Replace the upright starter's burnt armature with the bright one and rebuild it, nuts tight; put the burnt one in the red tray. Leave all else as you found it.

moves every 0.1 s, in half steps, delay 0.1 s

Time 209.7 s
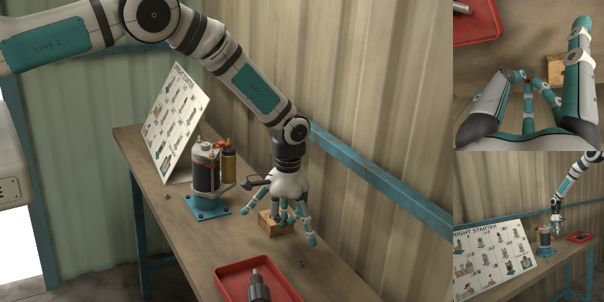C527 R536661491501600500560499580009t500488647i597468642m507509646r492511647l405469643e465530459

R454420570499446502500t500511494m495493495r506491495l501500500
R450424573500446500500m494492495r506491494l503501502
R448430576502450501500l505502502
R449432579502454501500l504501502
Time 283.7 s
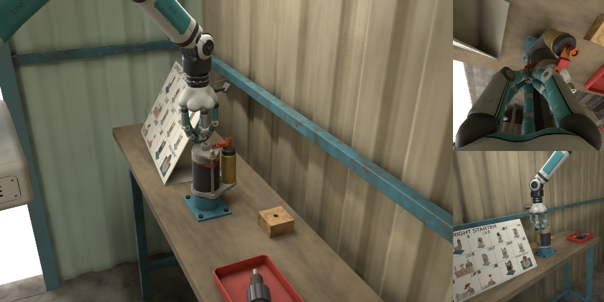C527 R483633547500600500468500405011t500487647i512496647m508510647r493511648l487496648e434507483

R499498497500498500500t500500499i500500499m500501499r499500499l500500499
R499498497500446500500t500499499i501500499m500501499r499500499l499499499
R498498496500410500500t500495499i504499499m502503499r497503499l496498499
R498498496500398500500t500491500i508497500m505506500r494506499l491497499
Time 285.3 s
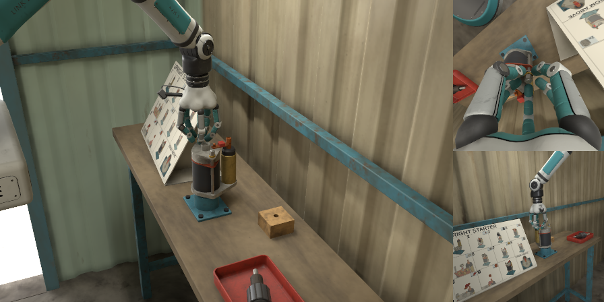C527 R483634547500600499583500556026t500479646i521494646m513517647r487517647l480493646e434507483

R498498496500396500500
R499498497500398500500
R499498497500398500500
R499498497500398500500
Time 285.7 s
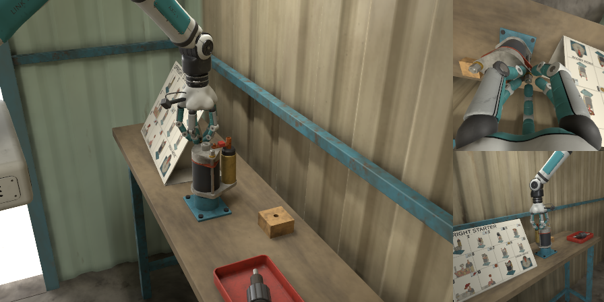C527 R483633547500600500520500598026t500479646i521494646m513517647r487517647l480493646e434507483

R499498497500398500500
R499498497500398500500
R499498497500398500500
R499498497500398500500
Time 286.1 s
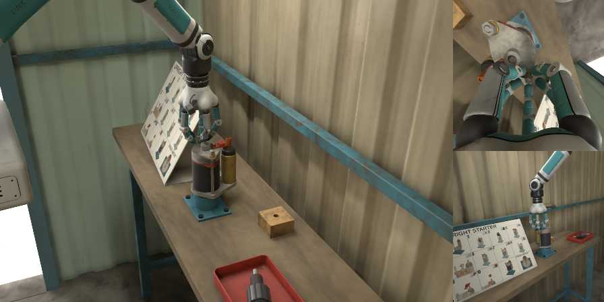C527 R483634547500600500445500584026t500479646i521494646m513517647r487517647l479493646e434507483

R498496496500398500500
R498496496500398500500
R499498497502398501500t500502500i498500500m498498500r502498500l502501500
R499498497502398501500t500504500i495501500m497496500r503496500l504502500
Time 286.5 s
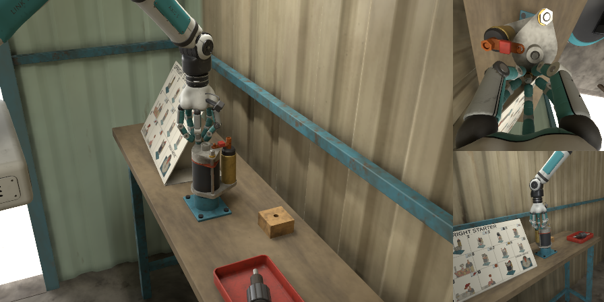C527 R483633547500600500402500521026t500479646i521494646m513517647r487517647l479493646e434507483

R499498497500414500500t500504500m497496500
R499498497501454498500t500504500i496501500m497495499r503495499l505501500
R499498497501486498500t500504500i495502500m496495499r503495499l505501500
Rt500504500i495502500m497496500r503496500l505501500
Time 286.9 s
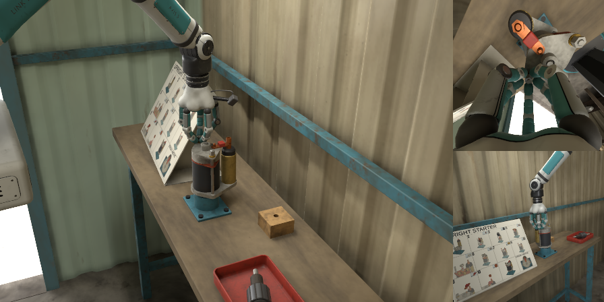C527 R483634547500600500404500472016t500484646i516495647m509512647r491513646l484495647e434507483

Rt500504500i495502500m497496500r503496500l505502500
Rt500501500i495502500m500501500r500501500l505502500
R499498497500518500500t500504497i493502495m495493495r505494495l507503495
R499498497500558500500t500512493i483505488m488484488r511485488l517506488
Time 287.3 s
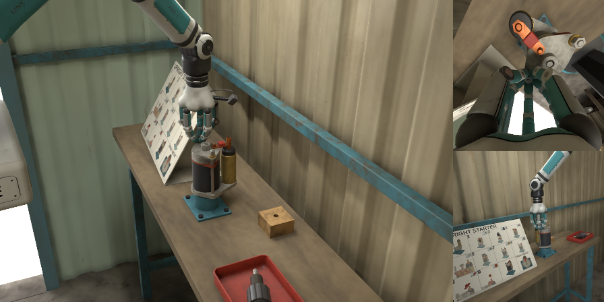C527 R483633547500600500404500473012t500486647i513496648m508511648r492512647l487496648e434507483

R498498496500592500500t500518488i474508479m483476479r516476480l526508479
R499496497500604500500t500519488i473509479m482476478r516476479l528508479
R499496497502606501500m482478479r515476480
R499496497502606501500i475510480r514476480
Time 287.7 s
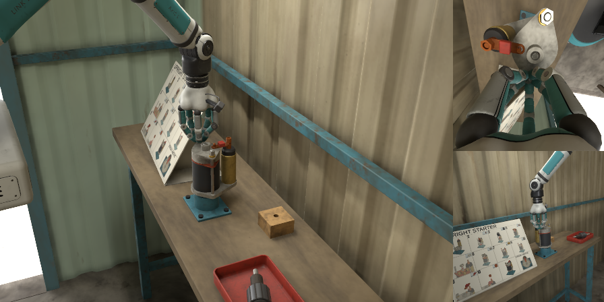C527 R483634547500600500408500539007t500488645i510495646m508508646r495511645l489495646e434507483

R499496497500606500500m481479479r513476480l526510479
R499496497498606499500i475511480r513475480
R499496497500606500500
R499496497500606500500
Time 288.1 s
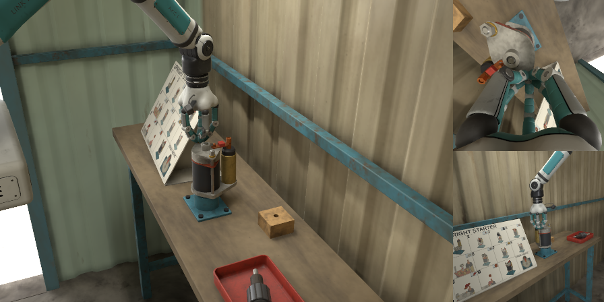C527 R483634547500600500465500594007t500488645i510496645m508508646r495511646l489495646e434507483

R499496497500604500500
R499496497500604500500
R499496497500606500500m481479479r512474480
R499496497500606500500
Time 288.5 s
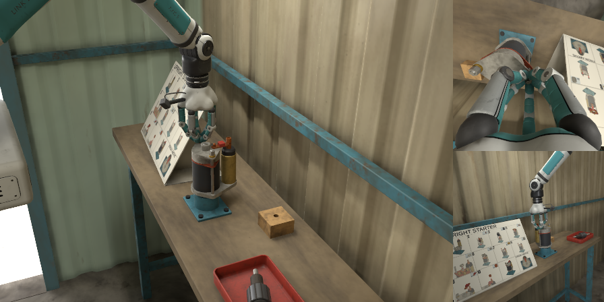C527 R483634547500600500543500591007t500488645i510496645m507508646r495511646l489495646e434507483

R500494496501606498500
R500494496501606498500
R500496496500606500500i476511481m481479479r511474480l526512479
R500496496502606501500
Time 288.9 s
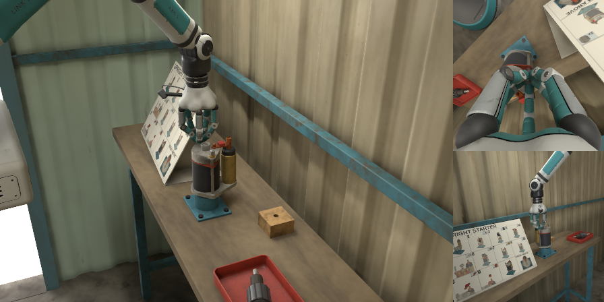C527 R483634547500600500595500532007t500489645i510496645m507508646r494511646l489495646e434507483

R499494494502606501500
R499494494500606500500
R498496496500606500500r511473479l525513479
R498496496500606500500
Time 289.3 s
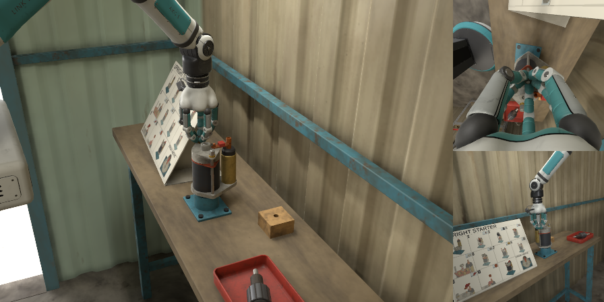C527 R483634547500600500589500454007t500489645i510496645m507508646r494511646l489495646e434507483

R499494494500606500500
R498494496500606500500i477512481r509472479l526512478
R498496496500606500500t500511494i485508490m487487489r506481489l517506489
R498494496500606500500t500502499i498504499m495499499r500496499l503498499
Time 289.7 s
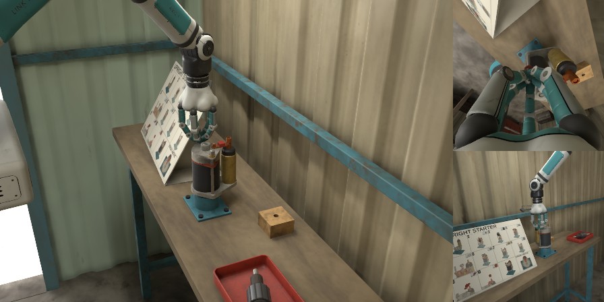C527 R483634547500600500529500404008t500489645i509494645m511505646r495512646l488499645e434507483

R500494496500590500500t500499500i501502500m498502500r502502500l499496501
R500496496500548500500i501503500m498503500
R499498494500514500500t500500499i501503499r500500499l500496500
R498498496t500500499i501502499m498502499r500500499l500497499
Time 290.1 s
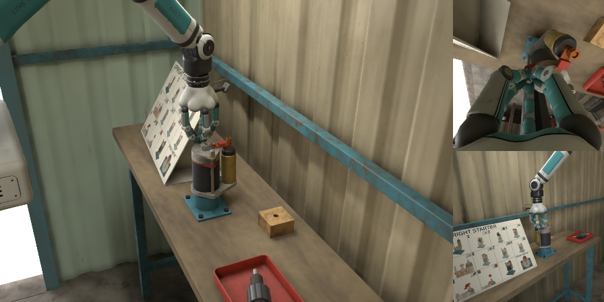C527 R483634547500600500478500402012t500486646i512494647m512508647r494513647l486498647e434507483

Rt500497499i503500498m500504499r498503499l497497499
Rt500492500i506499500m502508500r495505500l494496500
Rt500491500i507499500m503508500r495504500l494497500
Rt500495501m502506501r495503501l496499501
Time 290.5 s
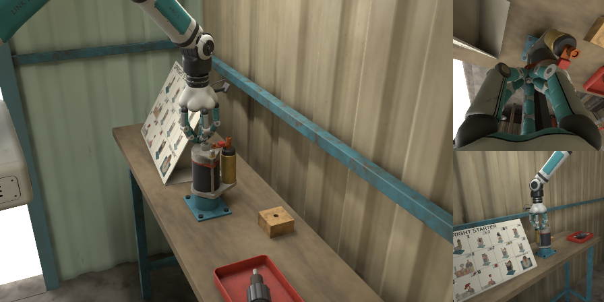C527 R483634547500600500478500402020t500481645i516494646m511513646r491516646l482494646e434507483

R499498497500488500500t500499501i503500501
R499498497500450500500t500501501
R499498497500414500500m501502501
R499498497500400500500
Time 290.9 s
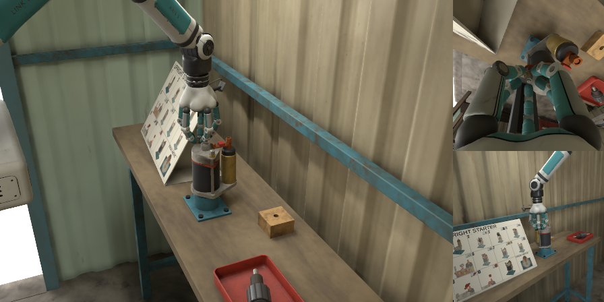C527 R483634547500600499503500400027t500478647i520493647m512517646r488517646l480493647e434507483

R498498496502398501500
R498498496502398501500
R499496497500398500500
R499498497500398500500
